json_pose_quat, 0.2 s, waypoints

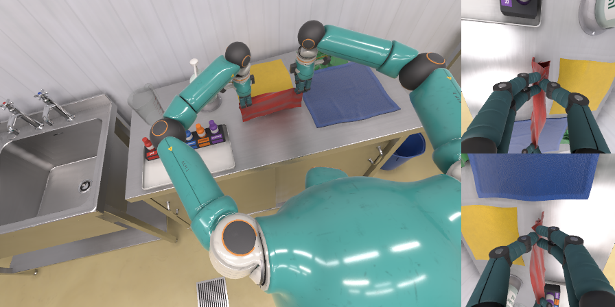R 550 -85 1035, 17 0 -98, -98 0 -17, 0, tips 0 -8 145, 12 5 146, -12 4 145. L 550 125 1035, 18 0 -98, 98 1 18, 0, tips 0 10 145, 12 -4 146, -12 -2 146. Base. Camera -52 177 1665, 53 6 -85, -18 -97 -18
{"right": {"position": [0.550, -0.085, 1.035], "rotation": [0.061, -0.705, 0.704, -0.062], "gripper": 0.000, "thumb": [0.000, -0.008, 0.145], "index": [0.012, 0.005, 0.146], "middle": [-0.012, 0.004, 0.145]}, "left": {"position": [0.550, 0.125, 1.035], "rotation": [0.063, 0.701, 0.708, 0.062], "gripper": 0.000, "thumb": [0.000, 0.010, 0.145], "index": [0.012, -0.004, 0.146], "middle": [-0.012, -0.002, 0.146]}, "base": [0.000, 0.000, 0.000]}

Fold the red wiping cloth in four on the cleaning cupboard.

{"right": {"position": [0.550, -0.085, 1.034], "rotation": [0.060, -0.705, 0.704, -0.059], "gripper": 0.001, "thumb": [0.000, 0.016, 0.130], "index": [0.012, -0.015, 0.136], "middle": [-0.012, -0.013, 0.135]}, "left": {"position": [0.550, 0.126, 1.035], "rotation": [0.060, 0.701, 0.708, 0.060], "thumb": [0.000, -0.016, 0.131], "index": [0.012, 0.014, 0.136], "middle": [-0.012, 0.018, 0.135]}, "base": [0.000, -0.001, 0.000]}
